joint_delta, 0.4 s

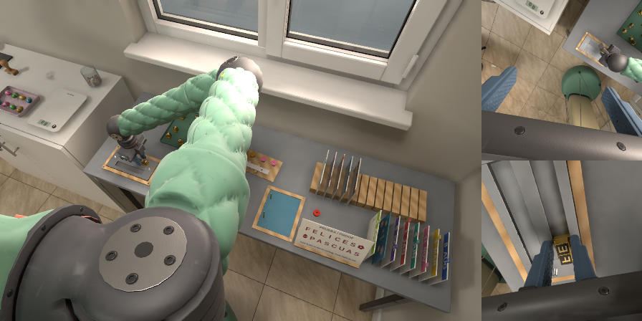R joints 71 7 -118 86 70 -60 17, 627 150 798, 0 -1 -100, 95 -31 0, 23. L joints 114 69 -100 112 102 -98 44, 678 426 1415, 0 0 -100, 0 -100 0, 110. Torso joints 915. Base. Camera 46 -337 1783, 51 7 -85, 7 -100 -4

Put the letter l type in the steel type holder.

R532533520554511475566500
